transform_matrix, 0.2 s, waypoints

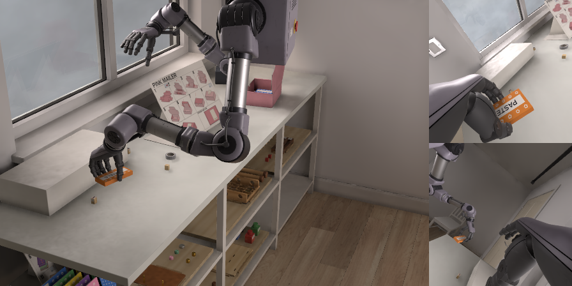R 478 -141 1217, 10 57 -82, 14 81 57, 96, tips 15 -12 123, 26 106 124, 5 107 126, -16 107 121, -40 102 103. L 413 306 966, -6 -11 -99, -87 50 0, 46, tips 15 -18 124, 23 -79 125, 5 -79 125, -14 -79 121, -34 -73 109. Base. Camera -277 1801 1793, 22 -89 -41, -97 -24 1
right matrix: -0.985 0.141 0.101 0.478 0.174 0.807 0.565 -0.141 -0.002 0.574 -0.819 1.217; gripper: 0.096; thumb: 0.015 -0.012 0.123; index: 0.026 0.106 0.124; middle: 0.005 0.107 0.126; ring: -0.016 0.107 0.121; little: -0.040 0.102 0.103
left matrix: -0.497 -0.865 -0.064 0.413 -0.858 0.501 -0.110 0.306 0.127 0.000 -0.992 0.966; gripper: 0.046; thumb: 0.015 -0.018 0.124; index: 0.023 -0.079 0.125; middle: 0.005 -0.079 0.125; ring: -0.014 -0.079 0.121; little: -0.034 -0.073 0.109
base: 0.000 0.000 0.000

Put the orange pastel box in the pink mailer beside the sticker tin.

right matrix: -0.985 0.141 0.101 0.478 0.174 0.807 0.565 -0.141 -0.002 0.574 -0.819 1.216; index: 0.025 0.106 0.125; ring: -0.016 0.106 0.121; little: -0.040 0.102 0.104
left matrix: -0.497 -0.865 -0.064 0.413 -0.858 0.502 -0.109 0.306 0.127 0.001 -0.992 0.966; gripper: 0.031; thumb: 0.018 -0.051 0.115; index: 0.021 -0.058 0.121; middle: 0.005 -0.070 0.123; ring: -0.013 -0.076 0.122; little: -0.034 -0.074 0.109
base: -0.014 -0.027 -0.035
